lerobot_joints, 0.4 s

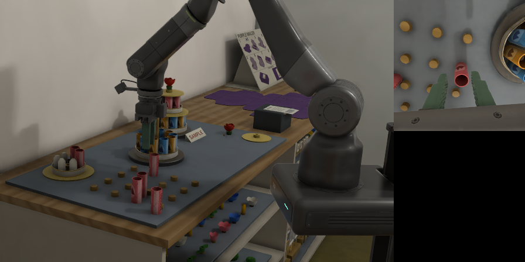R joints 25 46 88 0 45 -6, 486 -267 105, 0 0 -100, -31 -95 0, 35. Torso joints 474. Base. Camera 524 1281 595, -11 -95 -28, -99 9 5
{"j1.pos": 24.6, "j2.pos": 46.2, "j3.pos": 88.5, "j4.pos": -0.1, "j5.pos": 45.0, "j6.pos": -6.4, "grip.pos": 31, "t1.pos": 474.4, "forward.pos": 0.0, "left.pos": 0.0, "turn_left.pos": 0.0}

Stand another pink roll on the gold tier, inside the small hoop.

{"j1.pos": 25.0, "j2.pos": 45.1, "j3.pos": 91.3, "j4.pos": -0.3, "j5.pos": 43.6, "j6.pos": -8.1, "grip.pos": 31, "t1.pos": 474.4, "forward.pos": 0.0, "left.pos": 0.0, "turn_left.pos": 0.0}
